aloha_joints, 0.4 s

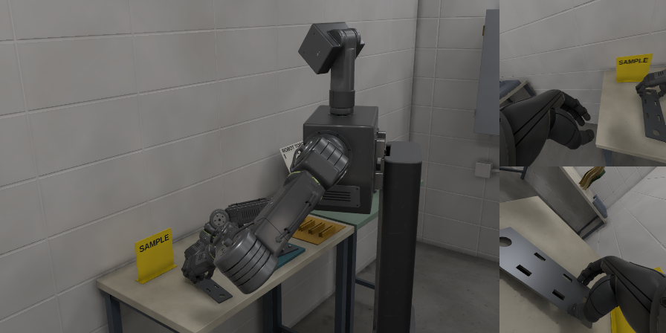R joints 22 17 -33 71 44 -47 -41, 540 -111 38, 11 -7 -99, 58 81 1, 39, tips 12 13 105, 20 64 105, 6 67 105, -8 35 47, -18 35 43. L joints 39 66 -81 132 7 -53 108, 401 154 190, 7 -44 -89, -98 -19 1, 14, tips 13 -26 104, 20 -52 105, 5 -52 105, -9 -33 56, -18 -33 50. Torso joints 937. Base. Camera -82 1283 870, 28 -92 -29, -96 -28 -3
[0.680, 1.143, -1.412, 2.301, 0.129, -0.920, 1.892, 0.17, 0.013, -0.026, 0.104, 0.020, -0.052, 0.105, 0.005, -0.052, 0.105, -0.009, -0.033, 0.056, -0.018, -0.033, 0.050, 0.386, 0.303, -0.579, 1.236, 0.764, -0.826, -0.718, 0.49, 0.012, 0.013, 0.105, 0.020, 0.064, 0.105, 0.006, 0.067, 0.105, -0.008, 0.035, 0.047, -0.018, 0.035, 0.043, 0.937, 0.000, 0.000, 0.000]

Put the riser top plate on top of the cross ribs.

[0.679, 1.143, -1.412, 2.301, 0.128, -0.920, 1.892, 0.18, 0.013, -0.026, 0.104, 0.020, -0.053, 0.105, 0.005, -0.052, 0.105, -0.009, -0.033, 0.056, -0.017, -0.033, 0.050, 0.244, 0.322, -0.489, 1.406, 0.514, -0.833, -0.411, 0.30, 0.017, 0.050, 0.091, 0.018, 0.045, 0.100, 0.005, 0.048, 0.099, -0.008, 0.034, 0.047, -0.018, 0.034, 0.044, 0.937, 0.000, 0.000, 0.000]
